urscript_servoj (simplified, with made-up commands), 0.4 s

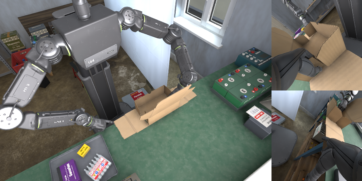R joints 54 63 -119 121 15 -28 31, 250 -185 740, -6 -14 -99, 40 91 -15, 81, tips 14 -26 95, 22 121 81, 4 34 54, -8 31 48, -12 24 79. L joints 37 57 -66 84 106 -60 -92, 410 267 774, 1 0 -100, 15 99 0, 0, tips 14 -34 104, 17 -43 104, 2 -41 104, -10 -42 100, -23 -41 91. Torso joints 768. Base. Camera 787 -253 1616, -55 36 -75, 62 78 -8
right: servoj([0.9374, 1.0945, -2.0852, 2.1186, 0.2696, -0.4838, 0.5402])
right: rq_move(0)
right: set_thumb([0.014, -0.026, 0.095])
right: set_index([0.022, 0.121, 0.081])
right: set_middle([0.004, 0.034, 0.054])
right: set_ring([-0.008, 0.031, 0.048])
right: set_little([-0.012, 0.024, 0.079])
left: servoj([0.6439, 0.9957, -1.1575, 1.4614, 1.8490, -1.0402, -1.6077])
left: rq_move(255)
left: set_thumb([0.014, -0.034, 0.104])
left: set_index([0.017, -0.043, 0.104])
left: set_middle([0.002, -0.041, 0.104])
left: set_ring([-0.010, -0.042, 0.100])
left: set_little([-0.023, -0.041, 0.091])
set_torso([0.768])
set_base([0.000, 0.000, 0.0000])

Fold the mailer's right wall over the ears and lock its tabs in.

right: servoj([1.0762, 1.0651, -2.1318, 2.2135, 0.3792, -0.5767, 0.5324])
right: set_middle([0.004, 0.033, 0.055])
right: set_ring([-0.009, 0.033, 0.052])
right: set_little([-0.013, 0.026, 0.081])
left: servoj([0.6320, 0.9788, -1.1623, 1.4324, 1.8510, -1.0342, -1.6292])
left: rq_move(254)
left: set_thumb([0.018, -0.066, 0.084])
left: set_index([0.016, -0.027, 0.096])
left: set_middle([0.004, -0.032, 0.100])
set_base([0.000, 0.000, -0.0001])
